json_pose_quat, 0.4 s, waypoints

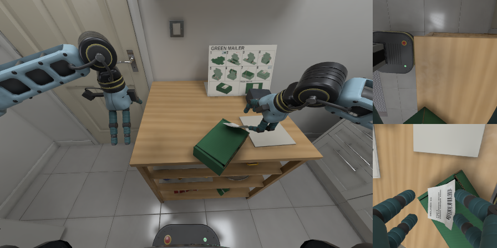R 466 -250 172, 47 8 -88, -87 -15 -47, 49, tips 19 -33 131, 19 33 131, -19 33 131, -19 -32 131. L 435 193 186, 0 0 -100, 100 5 0, 112, tips 19 95 113, 19 -95 113, -19 -95 113, -19 94 113. Base. Head 0 47. Camera 133 1 500, 68 0 -73, 0 -100 0
{"right": {"position": [0.466, -0.250, 0.172], "rotation": [0.186, -0.743, 0.623, -0.158], "gripper": 0.049, "thumb": [0.019, -0.033, 0.131], "index": [0.019, 0.033, 0.131], "middle": [-0.019, 0.033, 0.131], "ring": [-0.019, -0.032, 0.131]}, "left": {"position": [0.435, 0.193, 0.186], "rotation": [0.001, -0.688, -0.726, 0.001], "gripper": 0.112, "thumb": [0.019, 0.095, 0.113], "index": [0.019, -0.095, 0.113], "middle": [-0.019, -0.095, 0.113], "ring": [-0.019, 0.094, 0.113]}, "base": [0.000, 0.000, 0.000], "head": [-0.001, 0.821]}

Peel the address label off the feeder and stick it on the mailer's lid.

{"right": {"position": [0.467, -0.251, 0.171], "rotation": [0.187, -0.743, 0.624, -0.157], "gripper": 0.050, "middle": [-0.019, 0.034, 0.131], "ring": [-0.019, -0.033, 0.131]}, "left": {"position": [0.409, 0.095, 0.173], "rotation": [0.001, -0.583, -0.812, 0.001], "index": [0.019, -0.094, 0.113]}, "head": [0.001, 0.820]}
